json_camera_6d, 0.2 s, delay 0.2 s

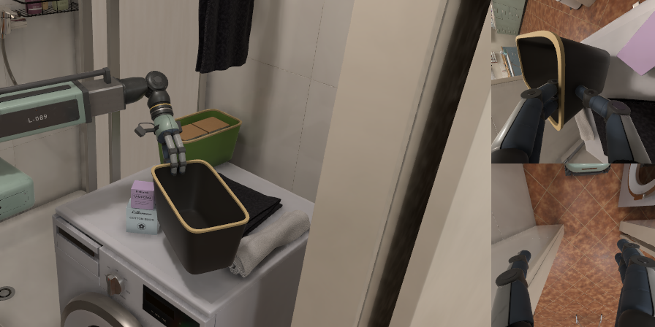R -377 349 673, -10 88 47, 62 -31 72, 126, tips 0 -75 146, 12 74 147, -12 74 147. L -178 17 1387, 27 93 -25, -39 34 86, 3, tips 0 12 144, 12 -9 146, -12 -8 146. Camera 895, 10 -88 -47
{"right": {"position": [-0.377, 0.349, 0.673], "rotation": [-0.778, -0.368, 0.509, 0.619, -0.314, 0.719], "gripper": 0.126, "thumb": [0.000, -0.075, 0.146], "index": [0.012, 0.074, 0.147], "middle": [-0.012, 0.074, 0.147]}, "left": {"position": [-0.178, 0.017, 1.387], "rotation": [-0.881, 0.137, -0.453, -0.388, 0.339, 0.857], "gripper": 0.003, "thumb": [0.000, 0.012, 0.144], "index": [0.012, -0.009, 0.146], "middle": [-0.012, -0.008, 0.146]}}

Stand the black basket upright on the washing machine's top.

{"right": {"position": [-0.377, 0.349, 0.673], "rotation": [-0.778, -0.368, 0.509, 0.619, -0.315, 0.719], "gripper": 0.126, "thumb": [0.000, -0.075, 0.146], "index": [0.012, 0.074, 0.147], "middle": [-0.012, 0.074, 0.147]}, "left": {"position": [-0.179, 0.020, 1.387], "rotation": [-0.888, 0.129, -0.441, -0.377, 0.344, 0.860], "gripper": 0.000, "thumb": [0.000, -0.004, 0.137], "index": [0.012, 0.005, 0.140], "middle": [-0.012, 0.007, 0.139]}}
